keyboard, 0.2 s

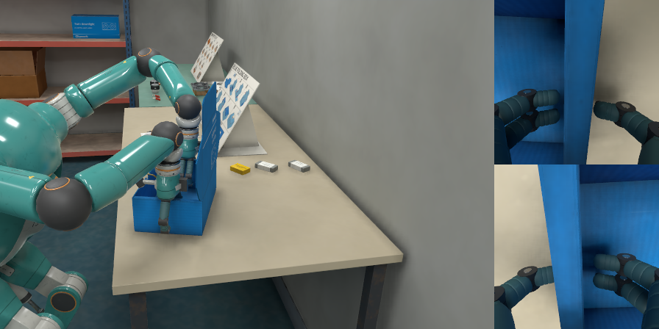R -174 571 975, -1 100 -1, 6 1 100, 34, tips 0 -26 130, 12 25 131, -12 25 131. L -156 570 1235, 0 100 -1, 7 1 100, 34, tips 0 26 129, 12 -25 130, -12 -25 130. Base. Camera 591, 1 38 93, 100 -3 0

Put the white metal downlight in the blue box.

R> r30 L> r30 x1
